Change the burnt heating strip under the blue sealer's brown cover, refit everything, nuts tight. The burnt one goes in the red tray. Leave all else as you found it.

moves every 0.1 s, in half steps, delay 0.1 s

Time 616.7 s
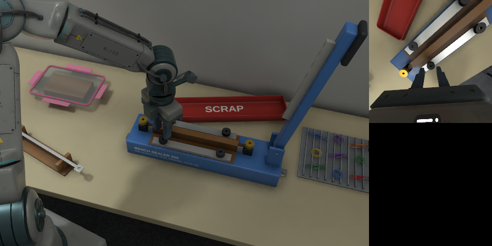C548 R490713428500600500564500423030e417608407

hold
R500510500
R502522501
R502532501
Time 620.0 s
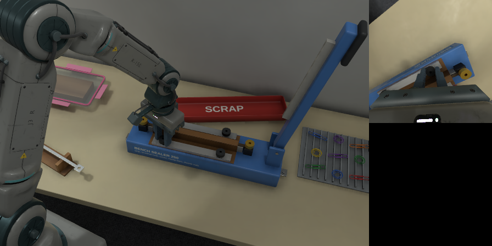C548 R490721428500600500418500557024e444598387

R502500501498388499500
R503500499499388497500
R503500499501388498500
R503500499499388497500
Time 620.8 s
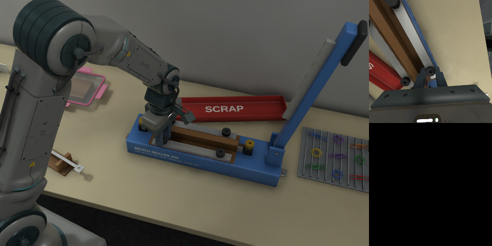C548 R490721428499600500450500413024e453598379

R503500499498388499500
R503500499498388499500
R503500499498388499500e517504486
R503500499498388499500
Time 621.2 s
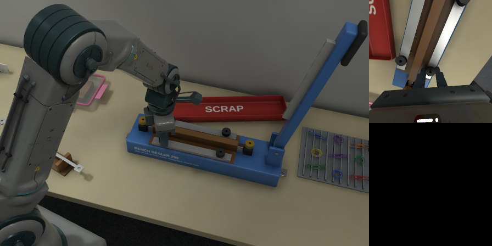C548 R490721428499600500530500405024e458599375

R503502499498388499500e531508477
R503500499498412499500e537510473
R503500499498456499500
hold
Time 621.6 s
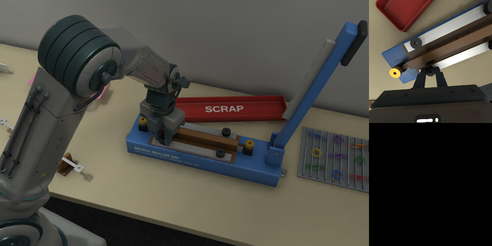C548 R490721428499600500584501446024e464600370

hold
R503500499499502497510
R503500499499502497506
hold
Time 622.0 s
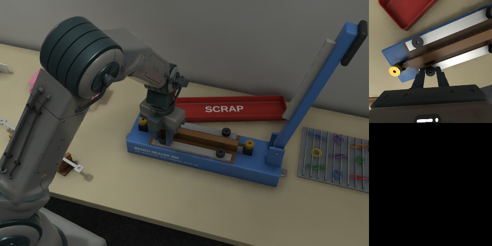C548 R490721428500600500585501448029e465600369

hold
R498502499500508500500
R498502499500546500500e505502498
R497500501500588500500
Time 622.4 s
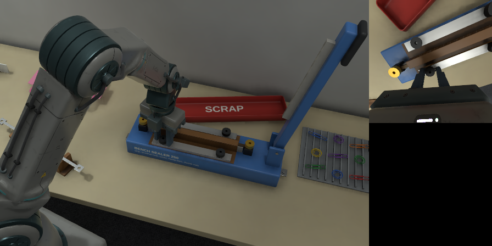C548 R490721428500600500582500442030e464600370

R500500500502608501500
R499500502502612501500
R500500500500612500500
R500498500500612500500
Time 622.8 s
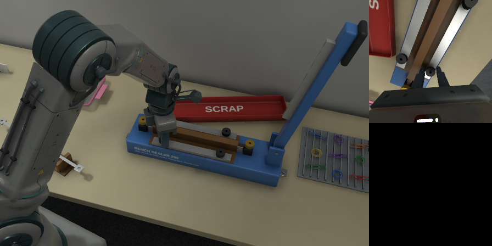C548 R490721428500600500517500402030e462599372

R500498500501612498500
R500500500503612499500
R500500500502612501500
R500500500500612500500
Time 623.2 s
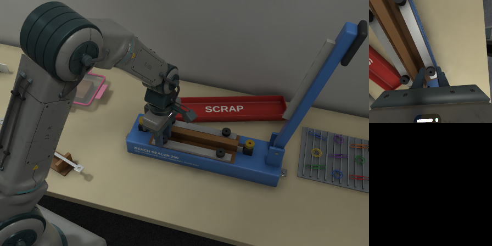C548 R490721428500600501439500420030e456598376

R500500500500612500500
R500500500502612501500
R501500498502612501500
R500500500500612500500
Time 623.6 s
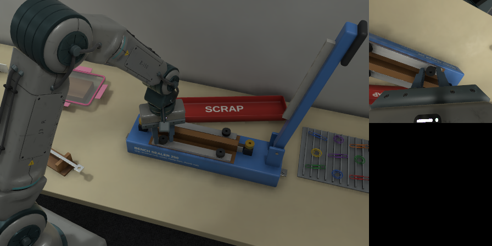C548 R490721428500600500400500491030e452598380

R499500502500612500500
R500500500502612501500
R501500498502612501500
R500500500500612500500
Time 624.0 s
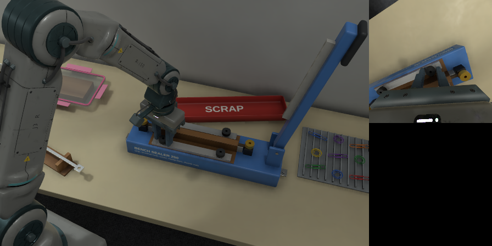C548 R490721428500600500426500567030e447598384

R499500502500612500500
R500500500502612501500
R501500498502612501500
R500500500500612500500
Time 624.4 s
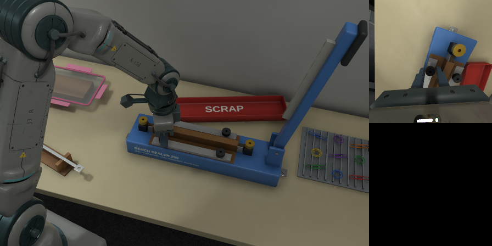C548 R490721428500600500499500600030e443598388

R499500502500612500500
R500500500502612501500
R501500498502612501500
R500500500500612500500e469512530
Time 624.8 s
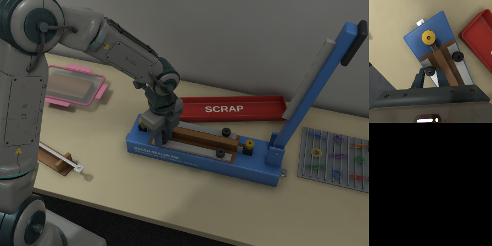C548 R490721428500600500573500569030e438600392

R500500500500612500500
R500502500500612500500
R500502500502612501500
R500500500500612500500
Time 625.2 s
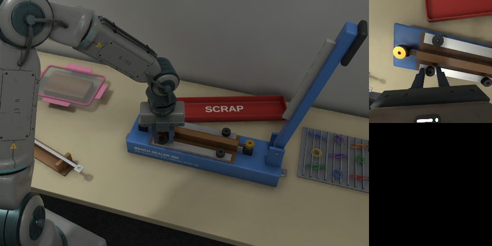C548 R490721428500600500600500493030e432602398

R498500499500612500500e462524540
R500500500500604500500
R500500500500566500500
hold
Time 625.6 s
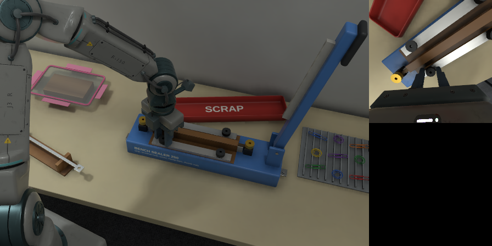C548 R490721428500600500567500426030e425607406

hold
hold
R500500500500500500470
R500500500
hold
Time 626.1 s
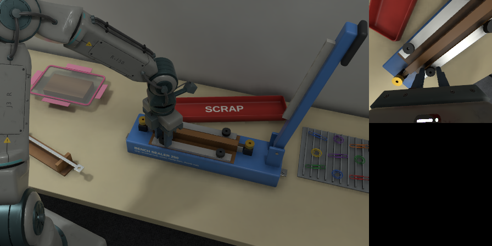C548 R490721428500600500564500423025e424607407

hold
R500500500500492500500
R500500500500454500500
R500500500500412500500
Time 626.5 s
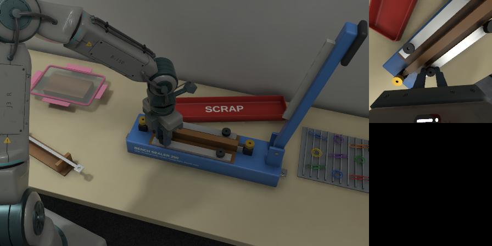C548 R490721428500600500565500424024e424607406

R500500500500392500500
R500500500500388500500
R500500500500388500500
R500500500500388500500
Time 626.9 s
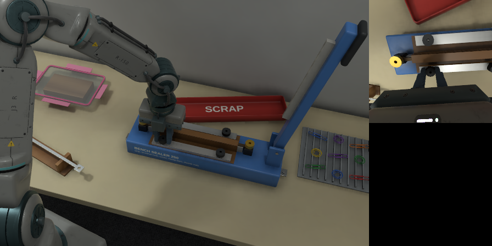C548 R490721428500600500599500486024e430603400

R501500498500388500500
R503500499500388500500
R503500499501388498500
R502500501499388497500
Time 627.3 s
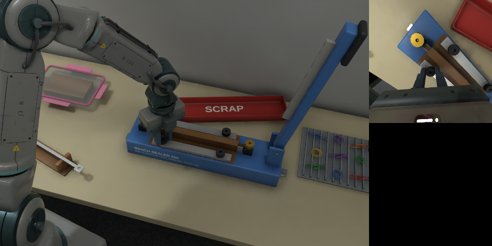C548 R490721428499600500578500563024e436600394

R502500501499388497500
R502500501500388500500
R502500501500388500500
R502500501500388500500
